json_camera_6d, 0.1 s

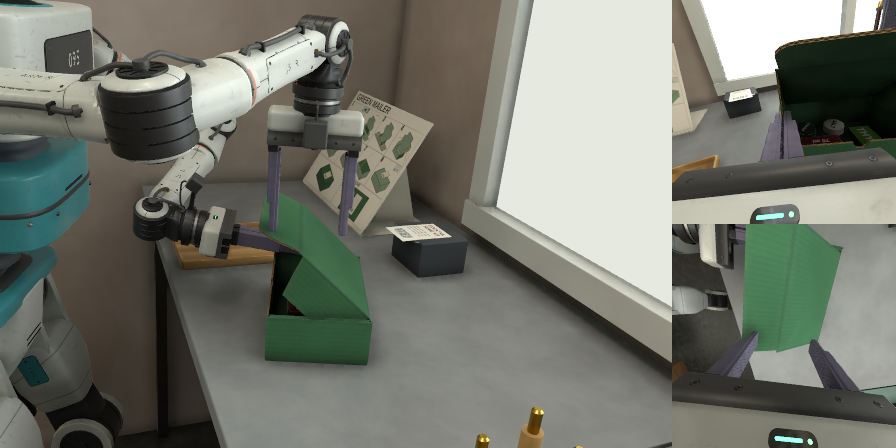R -41 0 928, -8 93 35, 100 6 7, 90. L -67 40 1134, 97 19 14, 7 33 -94, 2. Base. Camera 536, 8 -93 -35
{"right": {"position": [-0.041, 0.000, 0.928], "rotation": [-0.043, -0.352, 0.935, 0.996, 0.063, 0.070], "gripper": 0.090}, "left": {"position": [-0.067, 0.040, 1.134], "rotation": [0.224, -0.925, -0.307, 0.073, 0.330, -0.941], "gripper": 0.002}, "base": [0.000, 0.000, 0.000]}

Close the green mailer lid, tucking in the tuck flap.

{"right": {"position": [-0.049, 0.024, 0.936], "rotation": [-0.041, -0.353, 0.935, 0.994, 0.079, 0.073], "gripper": 0.090}, "left": {"position": [-0.067, 0.039, 1.134], "rotation": [0.237, -0.923, -0.303, 0.082, 0.330, -0.940], "gripper": 0.000}, "base": [0.000, 0.000, 0.000]}
